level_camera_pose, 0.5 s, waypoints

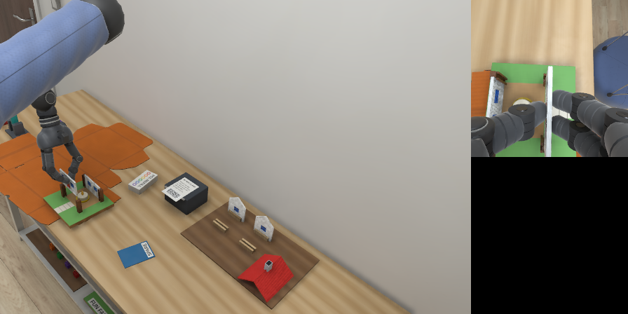R -481 877 1031, 24 92 -30, -69 -5 -72, 1, tips 0 -13 176, 15 10 178, -15 10 178. Camera 1019, 6 58 81, 100 -10 0
R380719508524592470431495428001t500500500i500500500m500500500

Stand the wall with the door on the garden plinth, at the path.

R380722508523592469431493428000t500506498i500496498m500495498
